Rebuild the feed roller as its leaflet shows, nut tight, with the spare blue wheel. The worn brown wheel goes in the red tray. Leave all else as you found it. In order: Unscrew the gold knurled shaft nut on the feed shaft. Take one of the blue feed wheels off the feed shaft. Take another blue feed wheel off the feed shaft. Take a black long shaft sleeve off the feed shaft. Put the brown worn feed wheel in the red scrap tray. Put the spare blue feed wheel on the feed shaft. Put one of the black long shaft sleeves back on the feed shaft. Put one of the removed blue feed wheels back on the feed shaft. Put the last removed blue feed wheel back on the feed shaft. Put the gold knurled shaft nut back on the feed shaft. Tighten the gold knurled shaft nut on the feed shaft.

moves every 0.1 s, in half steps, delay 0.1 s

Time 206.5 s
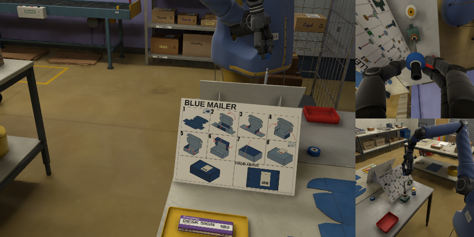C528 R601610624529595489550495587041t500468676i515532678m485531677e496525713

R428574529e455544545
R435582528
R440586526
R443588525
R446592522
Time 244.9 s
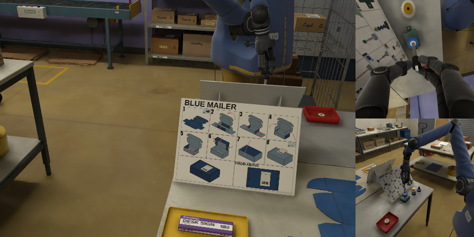C528 R608636621525597495550492586010t500484676i515517678m485516677e504524696

R500592504490500493500e468568475
R502586505e479558471
R502576505
R501558503
R501536503
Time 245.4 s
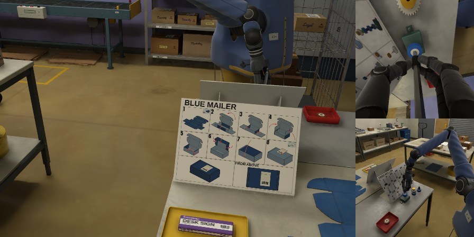C528 R608659621529595489550494587010t500483676i515517677m485515677e498540689

R501514503
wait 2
Rt500506498i500495499m500497499
R501496503t500502500i500498500m500499500
Rt500499500i500501500m500501500
Rt500498500i500502500m500502500
Rt500497500i500503500m500503500
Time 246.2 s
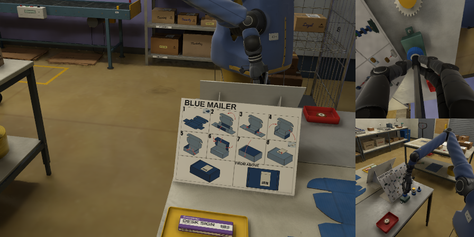C528 R608664621529595489550495587013t500482676i515518678m485516678e497543686

Rt500496500i500504500m500504500
R502496505t500487500i500513500m500513500
R500494509t500480500i500520500m500520500
R485496517t500474500i500526500m500526500
R463496524t500474500i500527500m500527500
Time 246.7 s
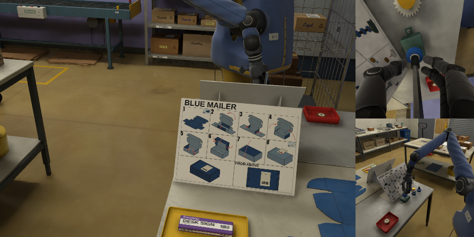C528 R608664622529595489550495587044t500466677i515533678m485532678e497542687

R437498533i500518500
R415502536t500490500e471470589
R403504537
R402506536
R403506534
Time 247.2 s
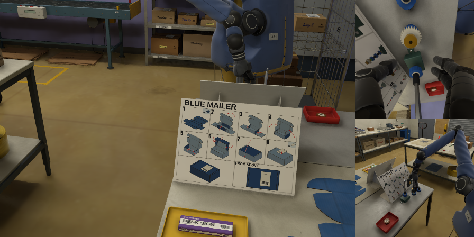C528 R588665630530595489550495587088t500444677i515555678m485554678e491537706

R401508533
R403508534
R409510530
R430512523
R456512516
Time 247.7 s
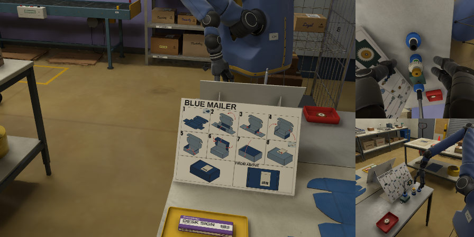C528 R564668638530595489550495587088t500444677i515555678m485554678e487531728

R480508508
R494502504
hold
R502496501
hold
hold
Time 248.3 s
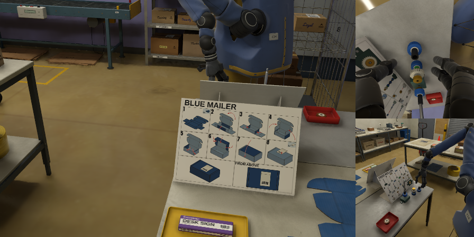C528 R559670640530595489550495587088t500444677i515555678m485554678e487530732

hold
R503498499
hold
hold
hold
R501516503t500508500i500491500m500491500
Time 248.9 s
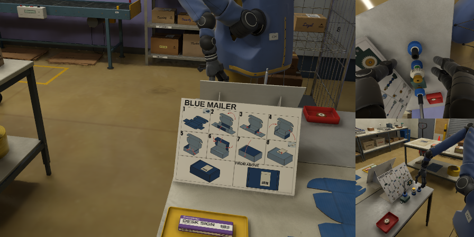C528 R560670640529595489550495587088t500444677i515555678m485554678e487530732

R501538503t500512500i500488500m500488500
R500560500t500512500i500488500m500488500
R500572500t500512500i500488500m500488500
R501562503t500512500i500488500m500488500
R501542503t500512500i500488500m500488500
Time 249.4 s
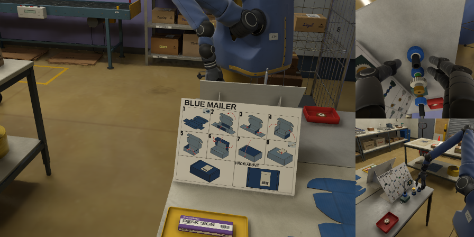C528 R560682639530595489550494587063t500457677i515542678m485542678e485536725

R501518503t500512500i500488500m500488500
R501504503t500501499i500499500m500500499
Rt500503498i500498499m500500499
Rt500508496i500495498m500497498
Rt500510497i500494499m500495499
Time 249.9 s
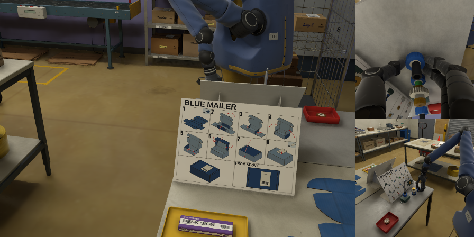C528 R560687640530595489550494587044t500466676i515533678m485532677e484539722

R501498503t500510498i500491499m500493499
R501482503
R501460503i500490498m500493499
R504426500t500510498i500489498m500493499
R509402500
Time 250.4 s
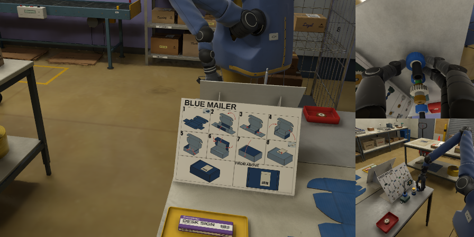C528 R559684640529595489550494587041t500469676i515533678m485530677e484537724

R513390497
R518390496
R526392493
R532394489e497500523
R540396487e474536507
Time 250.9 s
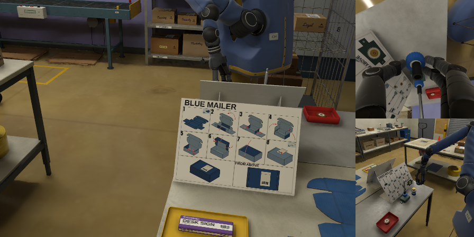C528 R563658639529595489550495587040t500468676i515532678m485530678e489525736

R547398483e472542488
R555404480e496512473
R565408477
R573414474
R579422472
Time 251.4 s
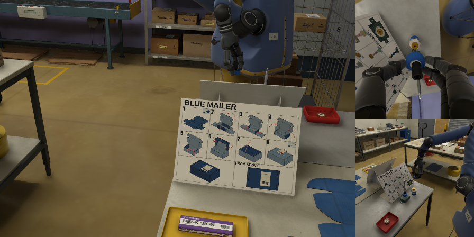C528 R575632634529595489550495587040t500468676i515532678m485530678e488528734

R587436470
R595452467
R600474465
R597492468e541488418
R572510476
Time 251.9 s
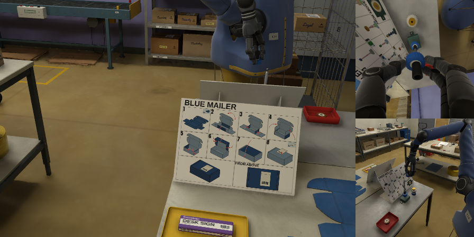C528 R598618625528595489550495587040t500468676i515532678m485530678e498521716

R542518487
R517514497
hold
hold
hold
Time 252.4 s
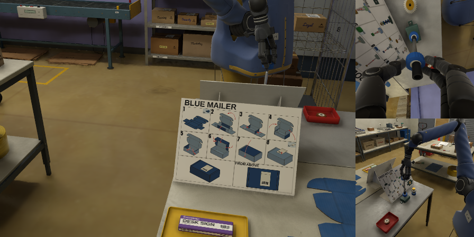C528 R608621621529595489550495587040t500468676i515532678m485530678e502520706

hold
Rm500493498
hold
R499498506
hold
hold
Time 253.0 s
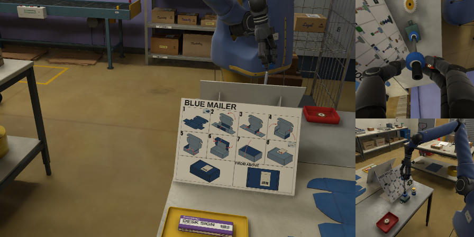C528 R608621621529595489550495587040t500468676i515532678m485530678e502521706

hold
R502510501
R502524501
R502534501
R501538503
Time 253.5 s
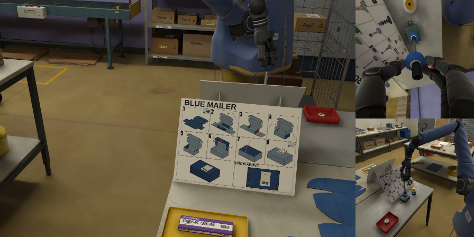C528 R608625621529595489550495587040t500468676i515532678m485530677e502522705

R501552503
R501568503
R501580503
R501584503e492538462
R501580503
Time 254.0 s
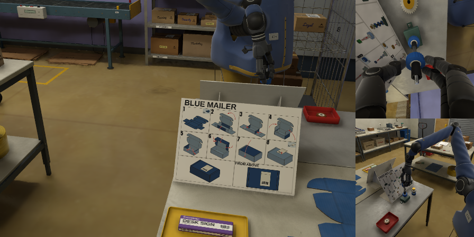C528 R608642621529595489550494587040t500468676i515532678m485530678e500529697

R500570504
R501552503
R501530503
R501510503
hold
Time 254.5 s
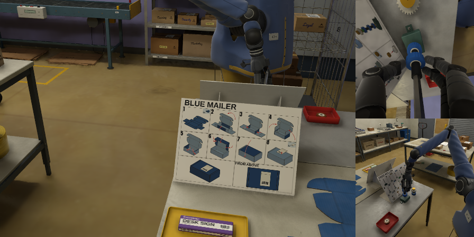C528 R608657621529595489550494587040t500468676i515532678m485530677e499537690

hold
R501498503
hold
Rt500505499i500495499m500496499
R501494503t500499500i500499500m500499500
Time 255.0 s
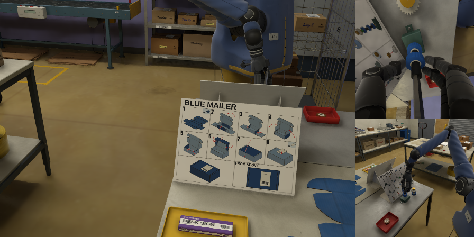C528 R608658621529595489550495587040t500468676i515532678m485530677e499537690

Rt500499500i500502500m500502500
Rt500498500i500503500m500503500
R501496503t500497500i500504500m500504500
R502496505t500492500i500508500m500508500
R492496512t500484500i500515500m500516500
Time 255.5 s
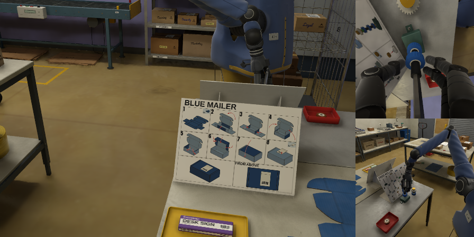C528 R609657622529595489550495587047t500465677i515536678m485533678e499537690

R469496522t500480500i500518500m500521500
R442500531501500507500
R420508536506500519500e512456535
R412516532512500530500e538440510
R412522528513502536500
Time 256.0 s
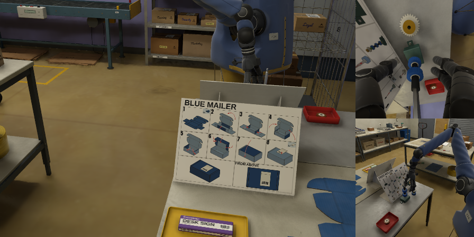C528 R595659628522597492550496587088t500444677i515554678m485554678e497533698

R424524522513502533500
R444522519510500525500
R467516513507500517500
R486508506
hold
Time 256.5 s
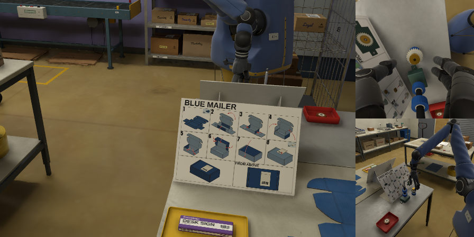C528 R580664633501600500551500586089t500444677i515555678m485555678e506523695

hold
R501496503
hold
R501500503t500504500i500496500m500495500
R501522503t500512500i500488500m500488500
R503548504m500488500
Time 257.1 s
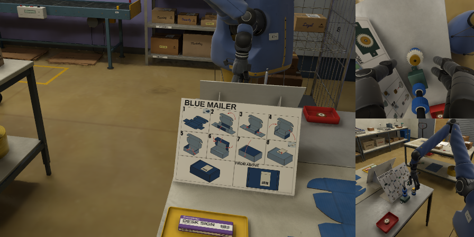C528 R579665633500600500551500586085t500445677i515553678m485553678e507522694

R502578501t500512500i500488500m500488500
R502590501t500512500i500488500m500488500e490560444
R500580504t500512500i500488500m500488500e492554453
R500554504t500512500i500488500m500488500e492540467
R500524504t500502499i500498499m500499500
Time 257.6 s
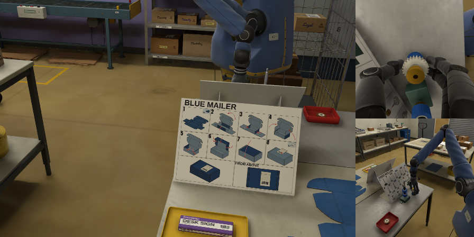C528 R580685632500600501551499586047t500465677i515535678m485534678e506534682

R503506504t500505499i500496499m500497500
Rt500509497i500493498m500495499
Rt500513497i500491498m500491498
Rm500493498
R501494503t500512497i500491498m500493498
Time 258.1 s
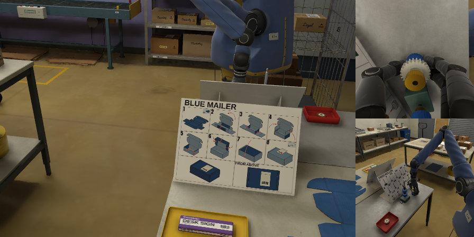C528 R580687633500600500551500586041t500468676i515531678m485530678e506536680

R502480501
R504460500
R512430499i500490498
R517408497
R521394495e517444542
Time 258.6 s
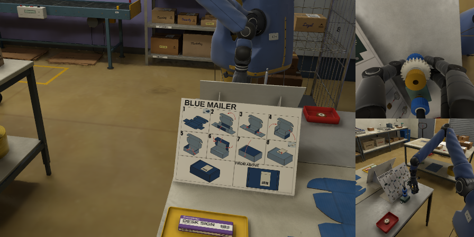C528 R581678632500600500551500586040t500468676i515531678m485531678e506532683

R523388494e521442544
R524386492e522444545
R523386494e521448542
R523388494e522450540
R524388492e508474529
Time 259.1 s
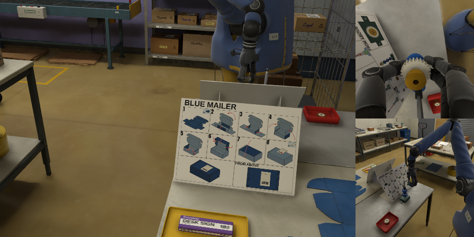C528 R587649630500600500551500586040t500468676i515531678m485531678e512516695

R527388491e501492516
R532390489e508488511
R542396487e513492491
R553408484e527488478
R563448478
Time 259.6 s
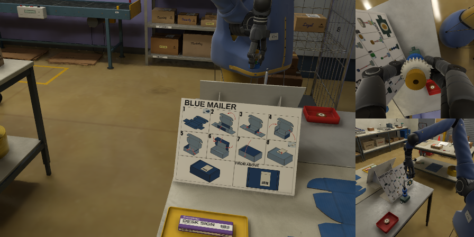C528 R595622627500600500551500586040t500468676i515531678m485531678e515510701

R568488476
R556514481
R534518490
R514512498
hold
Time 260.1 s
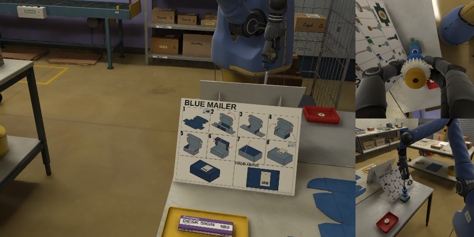C528 R608621621499600501551500586040t500468676i515531678m485531678e526507691

hold
hold
R501510503
R501524503
R501532503
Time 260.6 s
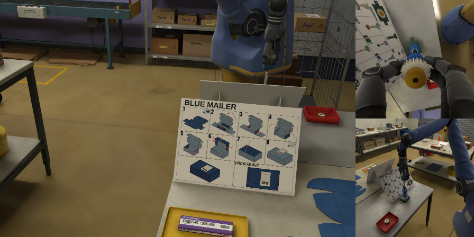C528 R609623622500600500551500586040t500468676i515531678m485531678e525508690

R501534503
R500540504
R500544504
R501542503
R501536503
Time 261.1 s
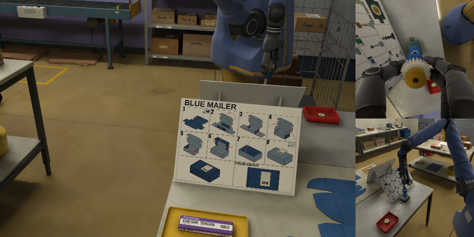C528 R608634621500600500551500586040t500468676i515531678m485530678e524513685

R501530503
R500524504
R500520504
R501516503
R501508503
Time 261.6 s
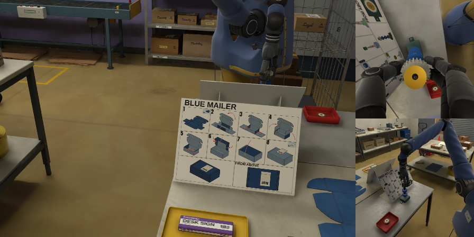C528 R608642622500600500551500586040t500468676i515531678m485530678e523517680

hold
hold
hold
hold
hold
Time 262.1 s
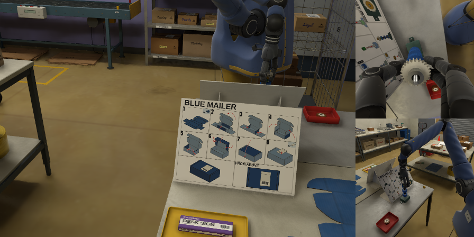C528 R608643621500600500551500586040t500468676i515531678m485530678e523517679

hold
Rt500510497
Rt500505499i500495499m500497499
Rt500499500i500501500m500501500
Rt500498500i500502500m500502500
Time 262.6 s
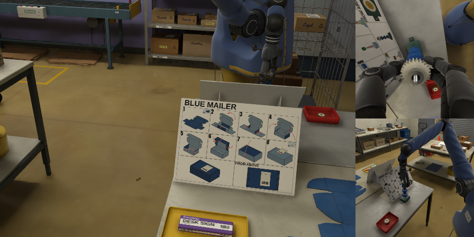C528 R608643621500600500551500586041t500468676i515532678m485531678e523517679

Rt500497500i500503500m500503500
Rt500497500i500504500m500504500
R502492505t500492500i500508500m500508500
R502478505t500492500m500508500
R502460505
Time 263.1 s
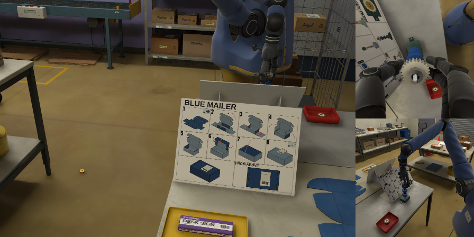C528 R609642622500600500551500586054t500461676i515538678m485537678e523517680

R501440503i500503500
R501428503
R499436502
R497456501
R498476499
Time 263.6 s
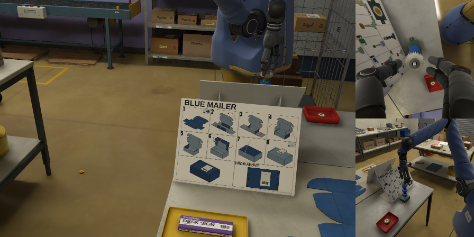C528 R608628622500600500551500586062t500457676i515542678m485541678e524512687

hold
hold
R501498503
Rt500499500m500501500
Rt500492503i500507502m500508503
Rt500476505i500523504m500520504
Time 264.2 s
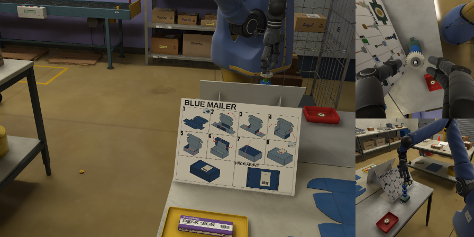C528 R608627621500600500551500586063t500457676i515542678m485542678e524510688

Rt500466503i500533502m500536502
Rt500464499i500540498m500536499
Rt500473495
Rt500484497i500517497m500517497
Rt500492498
